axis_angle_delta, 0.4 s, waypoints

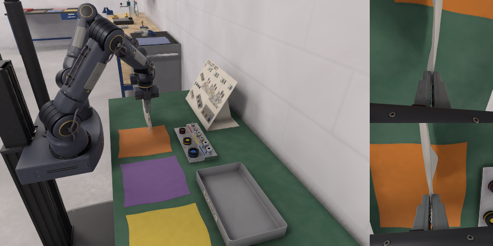R 407 33 1008, 0 1 -100, 100 0 0, 3. L 407 221 1009, 0 1 -100, -100 1 0, 2. Base. Camera 262 -1088 1596, 25 82 -51, 96 -29 0

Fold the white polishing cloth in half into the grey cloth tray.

right position: 1.7 -8.0 0.3; rotation: -0.91 0.41 -0.05 0.5; gripper: 0.5
left position: 1.7 -8.0 0.2; rotation: -0.84 -0.50 -0.20 0.6; gripper: 0.1
base: 0.0 0.0 0.0
